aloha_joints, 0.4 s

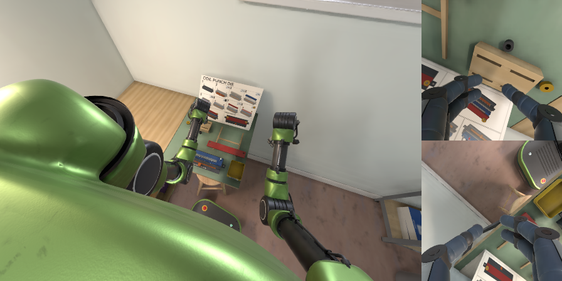R joints -21 21 101 -30 -93 -138, 591 -82 207, 0 0 -100, -87 50 0, 24, tips 0 -21 145, 12 20 147, -12 20 147. L joints 15 11 94 -30 -94 -77, 574 389 97, 38 -5 -92, -41 88 -22, 28, tips 0 23 145, 12 -22 146, -12 -22 147. Torso joints 683. Base. Head 30 60. Camera 92 35 872, 43 25 -87, 50 -87 0
[0.261, 0.198, 1.643, -0.531, -1.639, -1.337, 0.22, 0.000, 0.023, 0.145, 0.012, -0.022, 0.146, -0.012, -0.022, 0.147, -0.370, 0.358, 1.756, -0.524, -1.620, -2.413, 0.19, 0.000, -0.021, 0.145, 0.012, 0.020, 0.147, -0.012, 0.020, 0.147, 0.683, 0.000, 0.000, 0.000, 0.524, 1.048]

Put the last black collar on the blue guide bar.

[0.202, 0.227, 1.510, -0.680, -1.567, -1.827, 0.22, 0.000, 0.023, 0.145, 0.012, -0.022, 0.146, -0.012, -0.021, 0.147, -0.370, 0.358, 1.756, -0.524, -1.620, -2.413, 0.20, 0.000, -0.022, 0.145, 0.012, 0.021, 0.147, -0.012, 0.020, 0.147, 0.683, 0.000, 0.000, 0.000, 0.524, 1.048]
